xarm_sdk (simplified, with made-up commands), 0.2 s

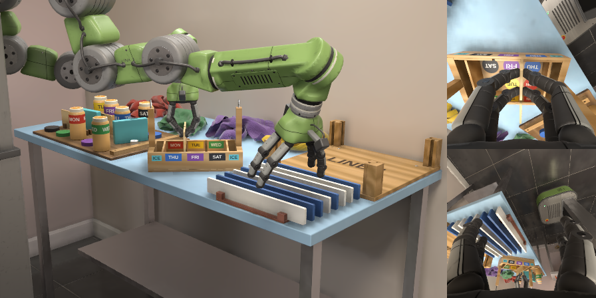R 289 -607 156, 11 33 -94, -95 31 0, 126, tips 18 -74 147, 18 74 147, -18 74 147, -18 -74 147. L 479 -69 115, 2 0 -100, -72 69 -2, 0, tips 18 7 146, 18 -8 146, -18 -8 146, -18 7 146. Base. Camera -622 -1323 532, 68 68 -27, 70 -71 0
right.set_servo_cartesian([289.1, -607.2, 156.3, 179.9, 20.4, -108.1])
right.set_gripper_position(850)
right.move_thumb(18.4, -73.8, 146.7)
right.move_index(18.4, 73.7, 146.7)
right.move_middle(-18.4, 73.7, 146.7)
right.move_ring(-18.4, -73.7, 146.7)
left.set_servo_cartesian([479.3, -68.8, 114.6, -179.0, 0.6, -133.6])
left.set_gripper_position(0)
left.move_thumb(18.5, 6.9, 145.7)
left.move_index(18.4, -7.9, 146.0)
left.move_middle(-18.4, -7.6, 146.0)
left.move_ring(-18.4, 7.2, 145.7)
base.move(0.0, 0.0, 0.0)

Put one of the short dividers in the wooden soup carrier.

right.set_servo_cartesian([289.3, -607.1, 156.3, 179.9, 20.4, -108.1])
right.move_middle(-18.4, 73.6, 146.7)
left.set_servo_cartesian([479.2, -69.0, 100.9, -179.0, 0.5, -133.6])
left.move_thumb(18.4, -9.7, 137.0)
left.move_index(18.4, 16.8, 132.1)
left.move_middle(-18.4, 17.1, 132.0)
left.move_ring(-18.4, -16.2, 132.2)
